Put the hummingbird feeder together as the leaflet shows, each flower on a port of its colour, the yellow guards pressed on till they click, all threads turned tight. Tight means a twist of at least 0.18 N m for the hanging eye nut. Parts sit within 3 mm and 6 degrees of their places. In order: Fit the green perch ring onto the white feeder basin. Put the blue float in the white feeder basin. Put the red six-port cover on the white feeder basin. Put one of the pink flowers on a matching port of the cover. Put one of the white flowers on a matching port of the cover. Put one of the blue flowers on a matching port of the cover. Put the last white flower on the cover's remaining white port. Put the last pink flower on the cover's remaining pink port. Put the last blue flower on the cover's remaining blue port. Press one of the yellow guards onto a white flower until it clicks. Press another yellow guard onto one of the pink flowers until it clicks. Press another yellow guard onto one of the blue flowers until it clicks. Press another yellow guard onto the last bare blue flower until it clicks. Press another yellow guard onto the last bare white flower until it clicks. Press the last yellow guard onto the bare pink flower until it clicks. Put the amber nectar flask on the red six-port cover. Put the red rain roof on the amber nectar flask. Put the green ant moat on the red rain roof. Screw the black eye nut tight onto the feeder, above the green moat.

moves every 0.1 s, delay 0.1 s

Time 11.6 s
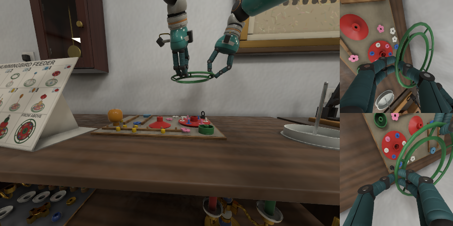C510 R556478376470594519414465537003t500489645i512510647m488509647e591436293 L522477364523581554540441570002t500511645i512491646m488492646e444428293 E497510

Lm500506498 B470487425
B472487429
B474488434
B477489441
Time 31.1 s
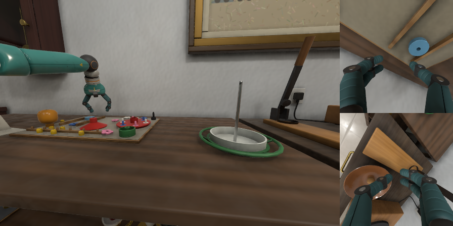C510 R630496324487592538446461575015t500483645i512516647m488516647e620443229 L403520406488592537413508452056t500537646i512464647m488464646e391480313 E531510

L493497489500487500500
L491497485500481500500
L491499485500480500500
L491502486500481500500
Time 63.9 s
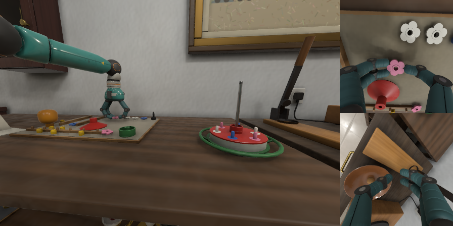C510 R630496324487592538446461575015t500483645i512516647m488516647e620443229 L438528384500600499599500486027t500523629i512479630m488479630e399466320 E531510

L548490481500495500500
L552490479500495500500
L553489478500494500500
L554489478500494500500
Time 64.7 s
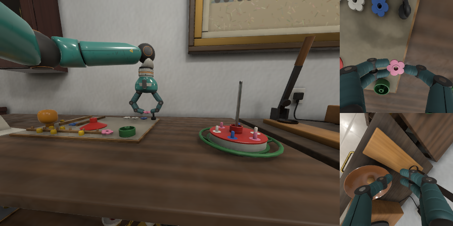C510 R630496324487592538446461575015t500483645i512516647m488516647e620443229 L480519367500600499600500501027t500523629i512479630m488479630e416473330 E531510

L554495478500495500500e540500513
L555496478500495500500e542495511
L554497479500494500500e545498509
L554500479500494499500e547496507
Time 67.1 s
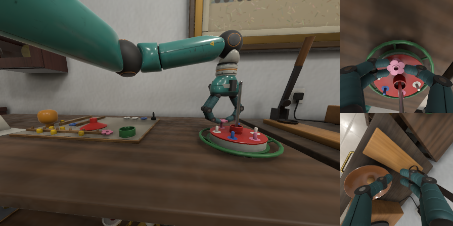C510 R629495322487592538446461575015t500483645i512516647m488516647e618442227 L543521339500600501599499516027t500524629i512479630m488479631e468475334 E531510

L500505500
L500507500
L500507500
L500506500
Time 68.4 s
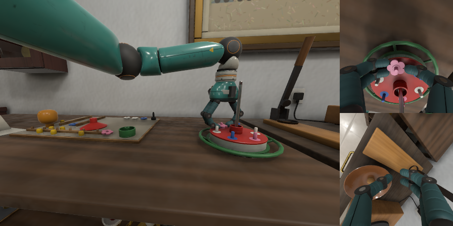C510 R629495322487592538446461575015t500483645i512516647m488516647e618442227 L543526339500600501599499516029t500525629i512478630m488479631e468477334 E531510

Lt500501500
hold
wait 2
L499493501t500501500i500499500m500498500
L496487503500502500500
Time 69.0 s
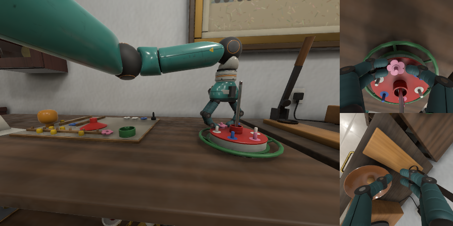C510 R629495322487592538446461575015t500483645i512516647m488516647e618442227 L542525339500600501599500516033t500526629i512476630m488476631e468477334 E531510

L485487509500509500500i500499500m500498500
L472491517499516500500i500499500
L460493524499522500500i500499500
L453495527499526500500
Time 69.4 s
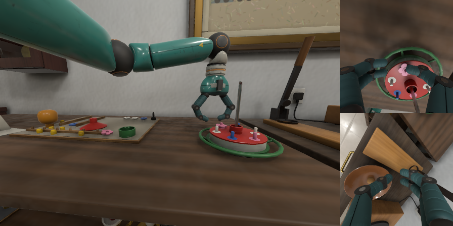C510 R629495322487592538446461575015t500483645i512516647m488516647e618442227 L534520344501600500600499500035t500527629i512475630m488474631e462474335 E531510

L450496528500528501500
L450496528500529501500
L449497529499530501500
L450498528499530500500
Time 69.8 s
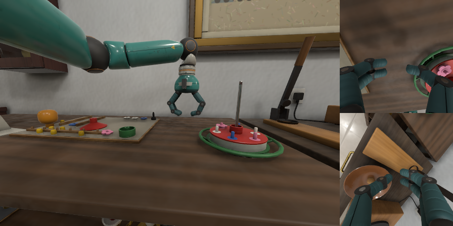C510 R629495322487592538446461575015t500483645i512516647m488516647e618442227 L512519357500600500591500459036t500527629i512474630m488474631e443472336 E531510

L449499529500530500500
L449500530500530500500
L451500530500530501500
L451502531500531501500
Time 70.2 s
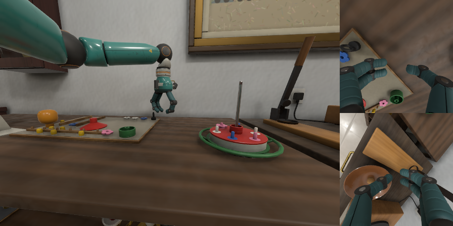C510 R629495322487592538446461575015t500483645i512516647m488516647e618442227 L490518370500600500564500423036t500527629i512474630m488474631e427469334 E531510

L452504532500531500500
L453505533500530500500
L456507532500529500500
L459508530500528501500
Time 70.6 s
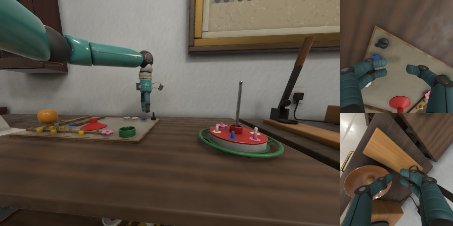C510 R629495322487592538446461575015t500483645i512516647m488516647e618442227 L470520383500600499525500403036t500527629i512474630m488474631e418468331 E531510

L466507526501524501500
L475505520501518500500
L482504514500513500500
L488503509500508501500
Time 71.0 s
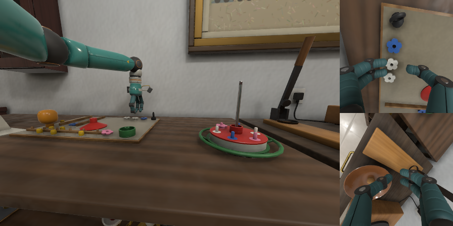C510 R629495322487592538446461575015t500483645i512516647m488516647e618442227 L456523394499600500493500400036t500527629i512474630m488474631e417468330 E531510

L494501506501505501500
L497500503
L499500501500501500500
hold
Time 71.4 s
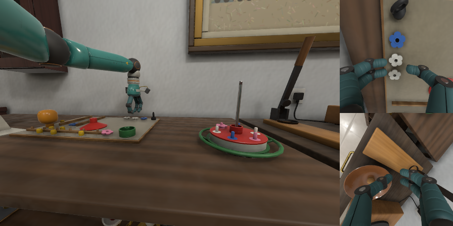C510 R629495322487592538446461575015t500483645i512516647m488516647e618442227 L454523396499600500486500401036t500527629i512474630m488474631e417469330 E531510

L500500500
hold
L500502500
L500510500
L501519500500499500500
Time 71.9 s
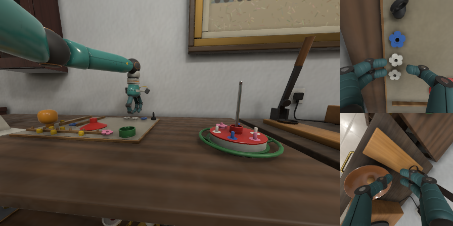C510 R629495322487592538446461575015t500483645i512516647m488516647e618442227 L453524396499600500486500401036t500527629i512474630m488474631e418469330 E531510

L501520500
L500515500
L500509500
L500505500
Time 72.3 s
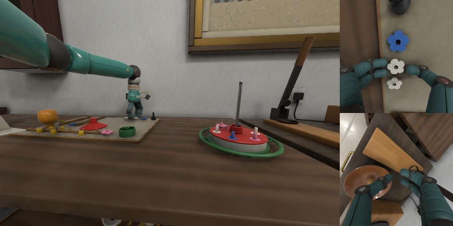C510 R629495322487592538446461575015t500483645i512516647m488516647e618442227 L453532396499600500487500401036t500527629i512474630m488474631e418472330 E531510

L500503500
hold
Li500499501
hold
Lt500495501i500503501m500504501
L501501500i500504501
Lm500505500
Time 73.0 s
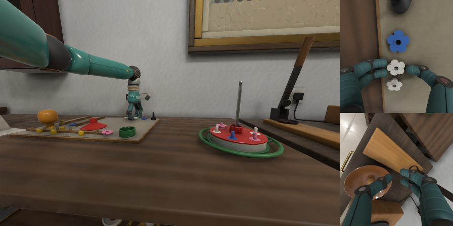C510 R629495322487592538446461575015t500483645i512516647m488516647e618442227 L454532396499600501487500401035t500527629i512475630m488475630e417472330 E531510

L501501499t500497500i500505500m500505500
Lt500502500i500505500m500501500
Lt500501499i500501499
Lt500500499m500501499
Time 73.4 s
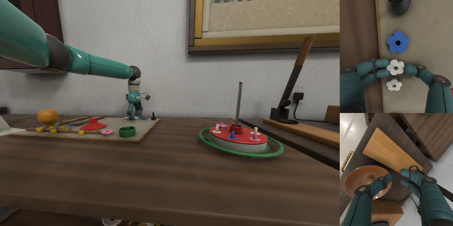C510 R629495322487592538446461575015t500483645i512516647m488516647e618442227 L454532396499600500487500401027t500523630i512479631m488479631e418472330 E531510

Lt500497499i500501500m500502499
Li500501500
hold
L500499500
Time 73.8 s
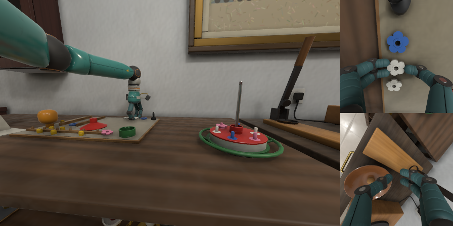C510 R629495322487592538446461575015t500483645i512516647m488516647e618442227 L454532396499600500487500401027t500524629i512479630m488479630e418472330 E531510

L501493500
L504485499
L513479493
L524477487
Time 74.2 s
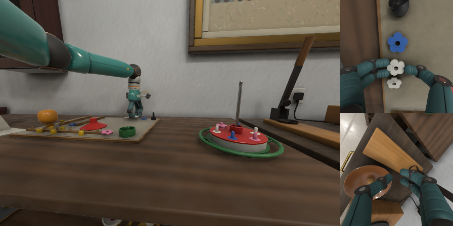C510 R629495322487592538446461575015t500483645i512516647m488516647e618442227 L455529396499600500487500401027t500523629i512479630m488479630e418471330 E531510

L537476481500501500500
L547476478
L552480477500501500500e520493507
L555485477
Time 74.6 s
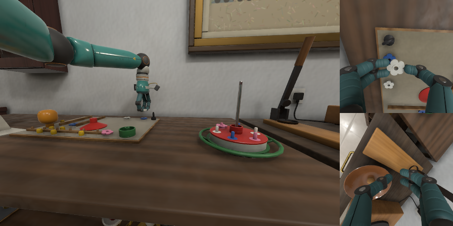C510 R629495322487592538446461575015t500483645i512516647m488516647e618442227 L469519388499600501486500401027t500523629i512479630m488479630e421468332 E531510

L556490477499501500500
L557493478
L557496478500501500500
L558498478500502499500
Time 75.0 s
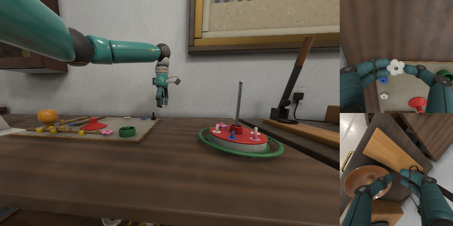C510 R629495322487592538446461575015t500483645i512516647m488516647e618442227 L494513378499600500485500401027t500523629i512479630m488479630e434467335 E531510

L557499478
L557500478500501500500
L557501477500502500500
L557502476
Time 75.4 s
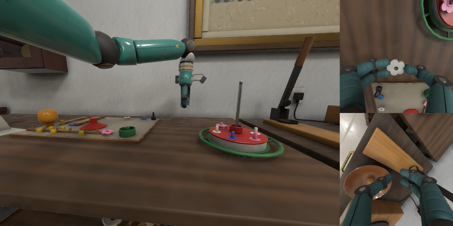C510 R629495322487592538446461575015t500483645i512516647m488516647e618442227 L519513368499600500483500402027t500523629i512479630m488479630e453468336 E531510

L556502475500502499500
L555503472
L552504468500503500500
L548505464500504500500
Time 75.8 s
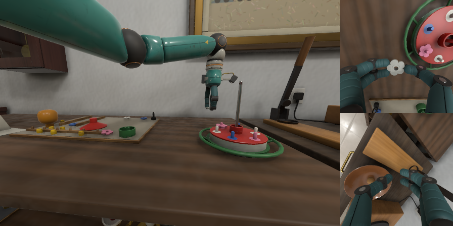C510 R629495322487592538446461575015t500483645i512516647m488516647e618442227 L543514357499600500480500402027t500523629i512479630m488479630e474468332 E531510

L539507458501505499500
L528509453501505499500
L514509455500506500500
L504508461499506500500
